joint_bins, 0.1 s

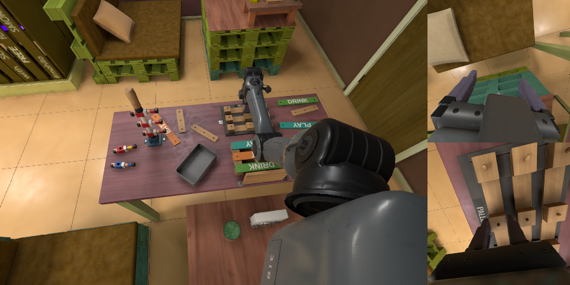R joints 11 24 64 66 8 -92 -101, 242 -746 39, 0 0 -100, -44 90 0, 39. L joints 32 0 0 68 3 -100 -2, 609 250 111, 0 0 -100, 0 -100 0, 94. Torso joints 473. Base. Head -71 60. Camera 182 -63 829, 16 -47 -87, -94 -33 0

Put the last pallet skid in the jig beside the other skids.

128 128 127 136 127 120 128 131 128 128 128 128 128 128 128 255 128 128 128 128 128 128
